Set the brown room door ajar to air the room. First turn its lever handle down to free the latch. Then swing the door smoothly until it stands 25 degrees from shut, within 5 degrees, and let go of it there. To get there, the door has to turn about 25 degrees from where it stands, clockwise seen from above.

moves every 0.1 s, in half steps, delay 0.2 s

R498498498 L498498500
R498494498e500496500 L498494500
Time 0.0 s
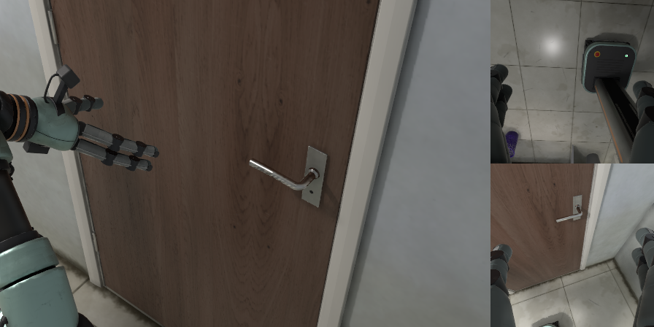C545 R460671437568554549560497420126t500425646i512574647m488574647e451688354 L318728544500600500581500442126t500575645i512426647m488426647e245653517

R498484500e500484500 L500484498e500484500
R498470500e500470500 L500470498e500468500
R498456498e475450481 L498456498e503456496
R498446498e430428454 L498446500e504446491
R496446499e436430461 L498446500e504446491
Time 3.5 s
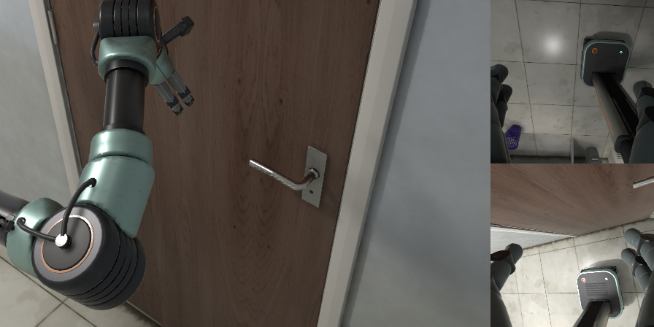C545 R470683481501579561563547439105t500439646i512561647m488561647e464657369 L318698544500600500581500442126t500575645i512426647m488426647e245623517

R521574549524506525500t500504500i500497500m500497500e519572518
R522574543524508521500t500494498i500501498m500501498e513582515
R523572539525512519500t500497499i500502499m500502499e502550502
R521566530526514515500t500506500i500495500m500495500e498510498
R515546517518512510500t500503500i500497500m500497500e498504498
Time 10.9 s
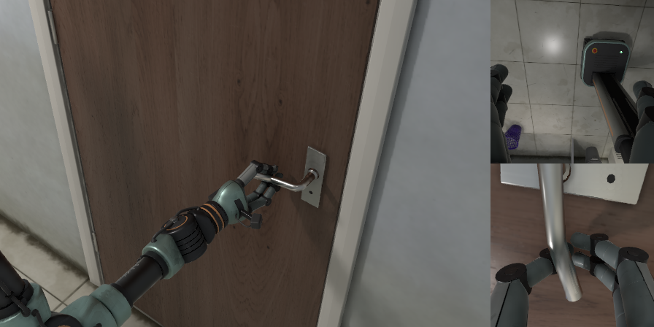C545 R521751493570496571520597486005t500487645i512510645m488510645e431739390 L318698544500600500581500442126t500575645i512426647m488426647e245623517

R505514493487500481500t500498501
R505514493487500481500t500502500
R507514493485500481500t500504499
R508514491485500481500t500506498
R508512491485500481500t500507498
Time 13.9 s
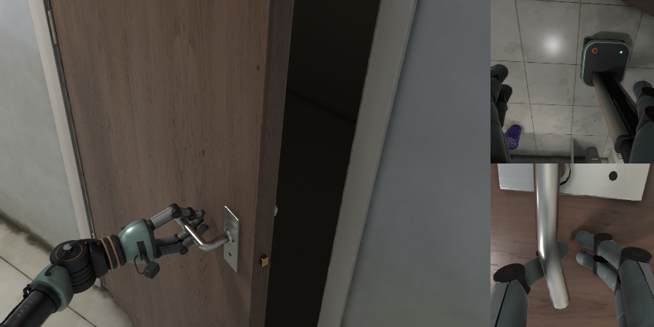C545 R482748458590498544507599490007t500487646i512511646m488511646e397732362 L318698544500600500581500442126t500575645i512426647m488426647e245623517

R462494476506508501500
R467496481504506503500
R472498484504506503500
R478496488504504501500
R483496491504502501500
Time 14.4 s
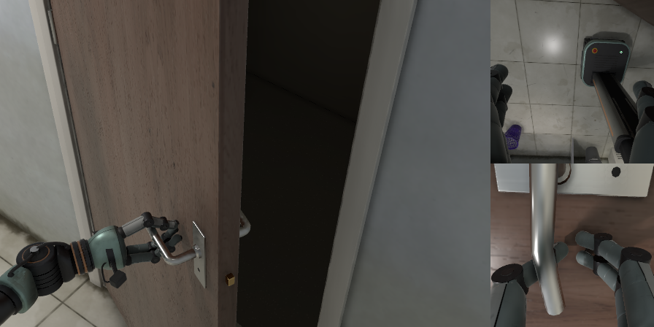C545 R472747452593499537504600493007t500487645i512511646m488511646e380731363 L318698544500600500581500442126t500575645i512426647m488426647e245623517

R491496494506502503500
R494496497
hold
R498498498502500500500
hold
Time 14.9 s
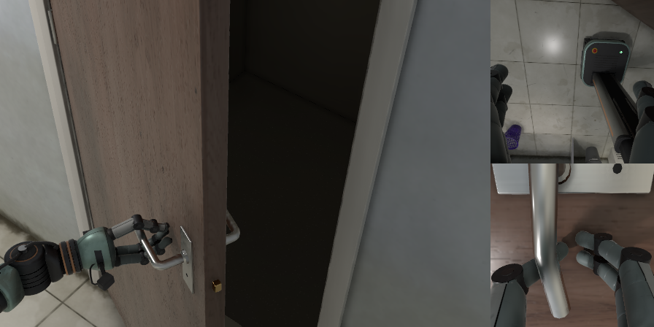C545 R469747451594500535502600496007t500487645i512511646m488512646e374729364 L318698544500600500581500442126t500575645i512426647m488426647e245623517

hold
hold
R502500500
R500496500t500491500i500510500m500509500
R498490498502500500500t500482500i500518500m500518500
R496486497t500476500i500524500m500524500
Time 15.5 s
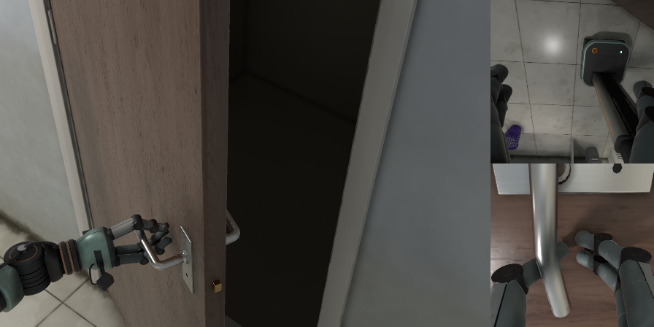C545 R469746451593499535502600497011t500485645i512513646m488513646e374729364 L318698544500600500581500442126t500575645i512426647m488426647e245623517

R494484497504500503500t500482500
R494484497504500503500m500511500
R496484497504500503500
R493488497
R489494494
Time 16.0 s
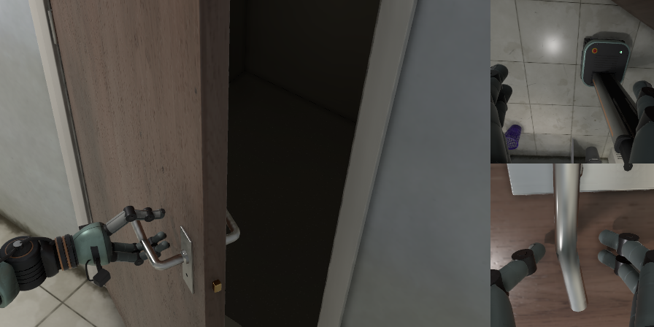C545 R468742450594500535500600499058t500462645i512537646m488537647e373728363 L318698544500600500581500442126t500575645i512426647m488426647e245623517

R478500490
R465502483
R456502475
R454506467
R460508464
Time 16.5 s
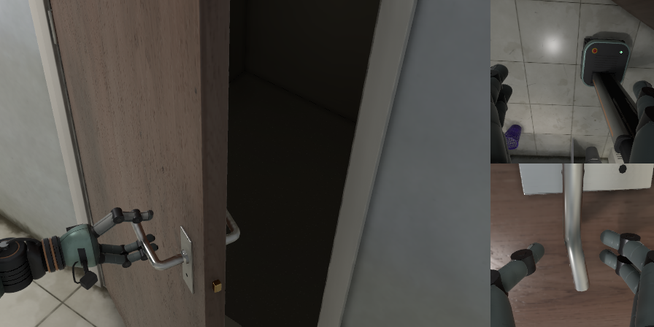C545 R461742447594501535500600500059t500461645i512537646m488538647e360722364 L318698544500600500581500442126t500575645i512426647m488426647e245623517

R468510463
R479510470
R490508480
R496504489
hold
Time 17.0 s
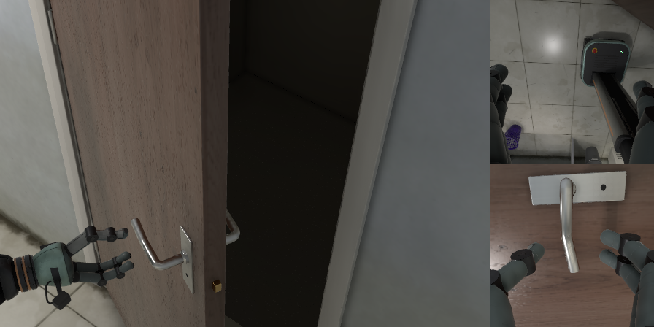C545 R453745439593500535500600500059t500461645i512537646m488538647e353713361 L318698544500600500581500442126t500575645i512426647m488426647e245623517

hold
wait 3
R504502499
hold
hold
hold
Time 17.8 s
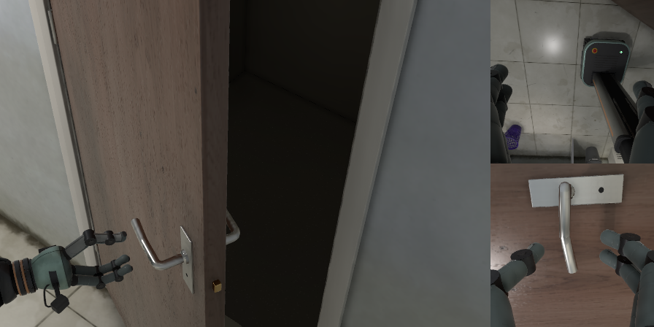C545 R453745438594500535500600500059t500461645i512537646m488538647e354713360 L318698544500600500581500442126t500575645i512426647m488426647e245623517

hold
hold
hold
hold
hold
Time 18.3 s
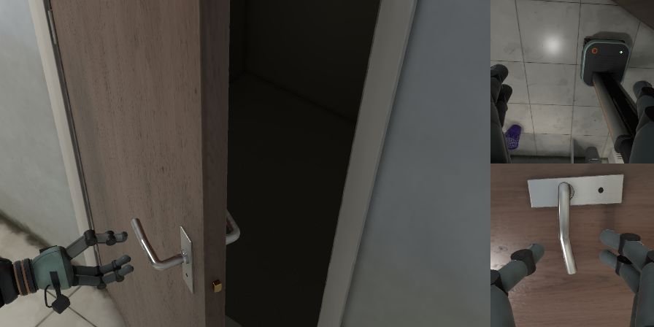C545 R453745438594500535500600500059t500461645i512537646m488538647e354713360 L318698544500600500581500442126t500575645i512426647m488426647e245623517

hold
hold
hold
hold
hold
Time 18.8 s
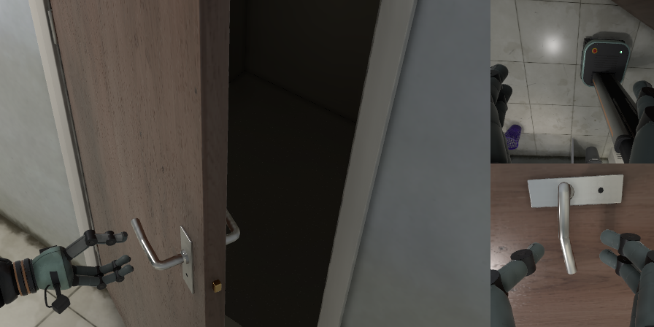C545 R453745438594500535500600500059t500461645i512537646m488538647e354713360 L318698544500600500581500442126t500575645i512426647m488426647e245623517

done
